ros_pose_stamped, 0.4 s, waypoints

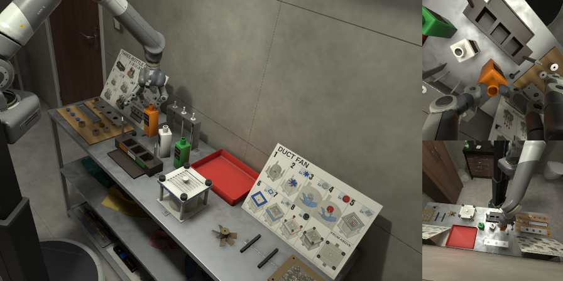R 497 -388 228, 1 1 -100, 0 100 1, 17, tips 0 -21 175, 30 105 172, 0 19 177, -30 99 175. Base. Camera -779 -708 978, 82 2 -57, 11 -99 13
pose: {position: {x: 0.4969, y: -0.3881, z: 0.2279}, orientation: {x: 0.001, y: 1.000, z: 0.007, w: 0.004}}
gripper: {position: 0.0167}
thumb: {thumb_x: 0.0000, thumb_y: -0.0209, thumb_z: 0.1750}
index: {index_x: 0.0303, index_y: 0.1053, index_z: 0.1720}
middle: {middle_x: 0.0000, middle_y: 0.0191, middle_z: 0.1773}
ring: {ring_x: -0.0303, ring_y: 0.0994, ring_z: 0.1749}
base: {forward: 0.0000, left: 0.0000, turn_left: 0.000}

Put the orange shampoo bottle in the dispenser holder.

pose: {position: {x: 0.4208, y: -0.3137, z: 0.2251}, orientation: {x: -0.025, y: 1.000, z: 0.017, w: 0.003}}
gripper: {position: 0.0018}
thumb: {thumb_x: 0.0000, thumb_y: -0.0019, thumb_z: 0.1667}
index: {index_x: 0.0303, index_y: 0.1089, index_z: 0.1696}
middle: {middle_x: 0.0000, middle_y: -0.0103, middle_z: 0.1635}
ring: {ring_x: -0.0303, ring_y: 0.0992, ring_z: 0.1750}
